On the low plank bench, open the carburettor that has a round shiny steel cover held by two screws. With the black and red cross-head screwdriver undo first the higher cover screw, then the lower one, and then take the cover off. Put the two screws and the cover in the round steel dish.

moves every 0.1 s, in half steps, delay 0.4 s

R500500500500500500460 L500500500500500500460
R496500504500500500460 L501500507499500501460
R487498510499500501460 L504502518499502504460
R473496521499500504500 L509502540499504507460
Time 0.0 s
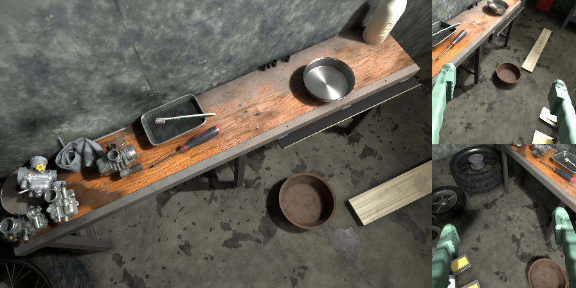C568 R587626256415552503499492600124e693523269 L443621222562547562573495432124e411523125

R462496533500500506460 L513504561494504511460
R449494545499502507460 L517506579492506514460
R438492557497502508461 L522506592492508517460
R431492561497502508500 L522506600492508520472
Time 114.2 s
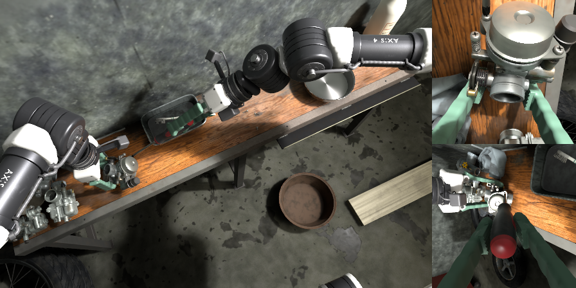C568 R467662326422559480539571559026e603610334 L415698307496600499522500402042e412594241

R497506500582438519500
R497504500578444518500
R504498501548464511500
R513492504513492501500
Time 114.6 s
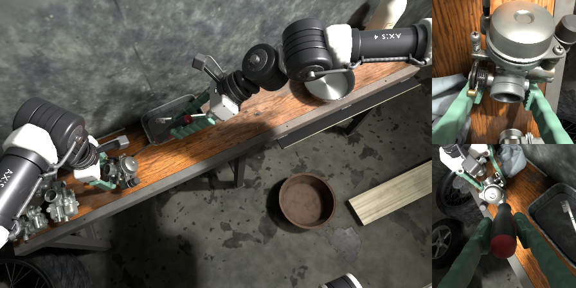C568 R467662326422559480499531595026e602602334 L415698307496600499522500403042e412594241

R510492504469526492500e516502501
R504496501435552483500e507520504
R500500500421560481500
R499500501418562481500
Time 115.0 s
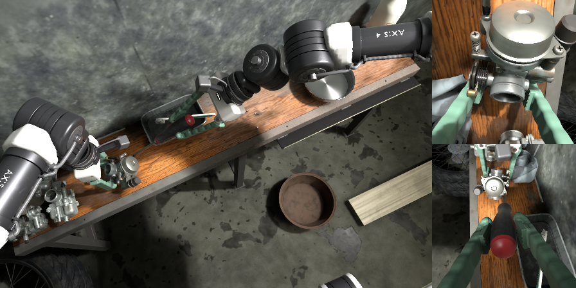C568 R468662326423560480461479590026e602595333 L415698307497600499521500402042e412594241

R501500501418564481500
R500500500419564479500e500532503
R500500500418564478500
R500500500416564479500
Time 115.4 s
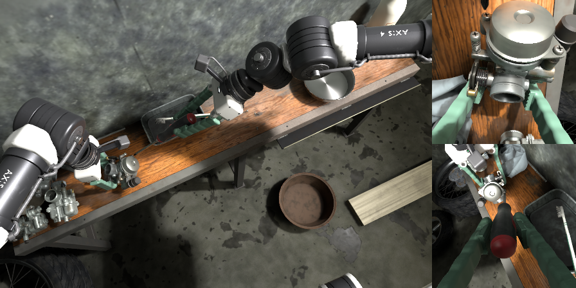C568 R469661327423560481491520598026e604599334 L415698307497600499521500402042e412594240

R499500501418564481500
R499502501419564479500e499530499
R500502500418564478500
R500500500418564478500
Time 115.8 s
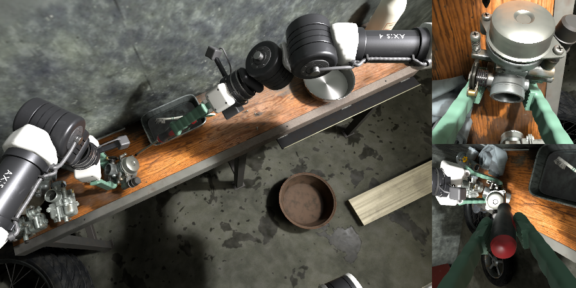C568 R469661326423560481539569560026e604607335 L415698307497600499521500402042e412594240

R500500500419562479500
R499500499421560481500e496530496
R500500500422560482500
R499500501422562482500
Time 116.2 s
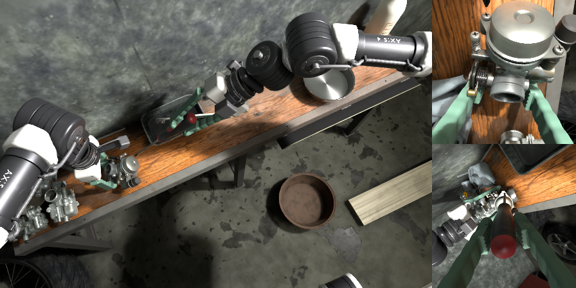C568 R469661327423560481563574476026e604614334 L415698307497600499521500402042e412594240

R499502501422562479500
R500500500422560479500e491524494
R500500500421560481500
R500500500421560481500
